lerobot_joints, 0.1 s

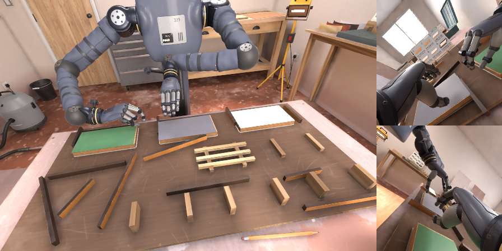R joints 27 59 -47 92 147 -65 -100, 431 -190 73, 0 68 -73, 0 73 68, 24, tips 15 27 124, 24 67 125, 6 66 125, -10 40 66, -22 39 59. L joints 70 8 -105 122 5 -105 104, 424 -70 97, 41 -6 -91, -90 12 -42, 68, tips 15 -7 125, 21 -89 125, 4 -90 125, -12 -90 121, -27 -90 109. Torso joints 634. Base. Camera 1009 -46 482, -78 7 -63, 14 99 -6
{"right_j1.pos": 27.4, "right_j2.pos": 59.5, "right_j3.pos": -46.6, "right_j4.pos": 91.6, "right_j5.pos": 146.9, "right_j6.pos": -64.6, "right_j7.pos": -99.8, "right_grip.pos": 25, "right_thumb_x.pos": 15.1, "right_thumb_y.pos": 27.4, "right_thumb_z.pos": 124.3, "right_index_x.pos": 24.0, "right_index_y.pos": 66.5, "right_index_z.pos": 125.3, "right_middle_x.pos": 6.0, "right_middle_y.pos": 66.2, "right_middle_z.pos": 125.4, "right_ring_x.pos": -9.9, "right_ring_y.pos": 40.0, "right_ring_z.pos": 65.7, "right_little_x.pos": -21.6, "right_little_y.pos": 39.0, "right_little_z.pos": 59.4, "left_j1.pos": 70.4, "left_j2.pos": 8.2, "left_j3.pos": -105.3, "left_j4.pos": 122.0, "left_j5.pos": 4.9, "left_j6.pos": -105.0, "left_j7.pos": 103.9, "left_grip.pos": 70, "left_thumb_x.pos": 14.8, "left_thumb_y.pos": -6.7, "left_thumb_z.pos": 124.6, "left_index_x.pos": 21.0, "left_index_y.pos": -89.1, "left_index_z.pos": 125.3, "left_middle_x.pos": 4.3, "left_middle_y.pos": -89.7, "left_middle_z.pos": 125.3, "left_ring_x.pos": -12.1, "left_ring_y.pos": -89.7, "left_ring_z.pos": 121.5, "left_little_x.pos": -27.0, "left_little_y.pos": -90.0, "left_little_z.pos": 108.9, "t1.pos": 634.0, "forward.pos": 0.0, "left.pos": 0.0, "turn_left.pos": 0.0}

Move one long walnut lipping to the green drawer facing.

{"right_j1.pos": 26.7, "right_j2.pos": 59.9, "right_j3.pos": -46.2, "right_j4.pos": 91.6, "right_j5.pos": 147.4, "right_j6.pos": -65.0, "right_j7.pos": -100.5, "right_grip.pos": 25, "right_thumb_x.pos": 15.3, "right_thumb_y.pos": 27.3, "right_thumb_z.pos": 124.3, "right_index_x.pos": 23.3, "right_index_y.pos": 65.8, "right_index_z.pos": 125.8, "right_middle_x.pos": 5.9, "right_middle_y.pos": 66.4, "right_middle_z.pos": 125.5, "right_ring_x.pos": -10.0, "right_ring_y.pos": 40.1, "right_ring_z.pos": 65.4, "right_little_x.pos": -21.2, "right_little_y.pos": 39.2, "right_little_z.pos": 59.2, "left_j1.pos": 72.8, "left_j2.pos": 18.4, "left_j3.pos": -101.7, "left_j4.pos": 128.5, "left_j5.pos": 13.3, "left_j6.pos": -100.2, "left_j7.pos": 101.2, "left_grip.pos": 73, "left_thumb_x.pos": 14.8, "left_thumb_y.pos": -5.3, "left_thumb_z.pos": 124.6, "left_index_x.pos": 20.9, "left_index_y.pos": -89.3, "left_index_z.pos": 125.3, "left_middle_x.pos": 4.4, "left_middle_y.pos": -89.8, "left_middle_z.pos": 125.3, "left_ring_x.pos": -12.1, "left_ring_y.pos": -89.5, "left_ring_z.pos": 121.5, "left_little_x.pos": -27.6, "left_little_y.pos": -90.9, "left_little_z.pos": 108.2, "t1.pos": 634.4, "forward.pos": -0.2, "left.pos": 0.0, "turn_left.pos": 0.0}
